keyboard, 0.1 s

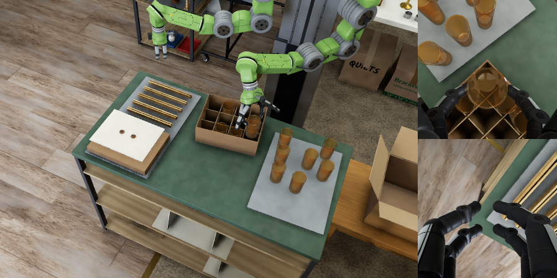R -194 1335 1544, 0 100 0, 20 0 -98, 15, tips 19 -15 146, 18 15 147, -18 15 146, -18 -15 147. L 238 1278 1079, 21 89 -40, -88 -1 -48, 126, tips 18 98 131, 18 -104 128, -18 -33 148, -18 34 149. Base. Camera 1482, 3 79 61, 100 -3 0

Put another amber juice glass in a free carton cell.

R> x1 L> f13
